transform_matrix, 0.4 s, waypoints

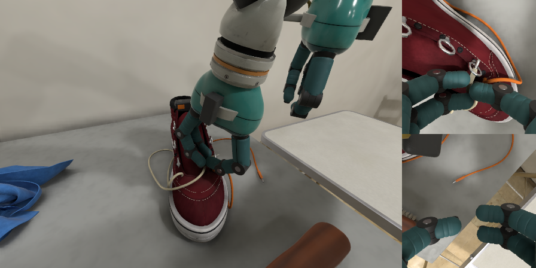R 422 -217 957, 18 0 -98, 83 -53 15, 14, tips 0 -16 130, 12 15 131, -12 15 130. L 413 -72 879, 22 17 -96, -72 -63 -28, 0, tips 0 9 130, 12 -7 132, -12 -2 130. Base. Head -12 30. Camera 197 -19 1061, 85 -18 -50, -21 -98 0
right matrix: 0.525 0.832 0.178 0.422 0.846 -0.533 -0.003 -0.217 0.093 0.152 -0.984 0.957; gripper: 0.014; thumb: 0.000 -0.016 0.130; index: 0.012 0.015 0.131; middle: -0.012 0.015 0.130
left matrix: 0.652 -0.725 0.224 0.413 -0.758 -0.630 0.168 -0.072 0.019 -0.279 -0.960 0.879; gripper: 0.000; thumb: 0.000 0.009 0.130; index: 0.012 -0.007 0.132; middle: -0.012 -0.002 0.130
base: 0.000 0.000 0.000
head: -0.209 0.526

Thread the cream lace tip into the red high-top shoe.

right matrix: 0.525 0.832 0.178 0.423 0.846 -0.533 -0.003 -0.217 0.092 0.152 -0.984 0.957; thumb: 0.000 -0.017 0.130; index: 0.012 0.014 0.130
left matrix: 0.625 -0.748 0.224 0.416 -0.778 -0.620 0.101 -0.078 0.063 -0.238 -0.969 0.878; thumb: 0.000 0.005 0.127; index: 0.012 -0.002 0.129; middle: -0.012 -0.001 0.129
